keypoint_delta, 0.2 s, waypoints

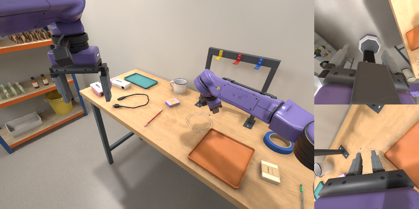R 263 425 581, 41 83 39, 19 34 -92, 27. L -182 217 349, 0 100 0, 100 0 6, 94. Camera 545, 0 57 82, 100 0 0

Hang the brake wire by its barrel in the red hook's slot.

R491515512479529467459521463 L500500500
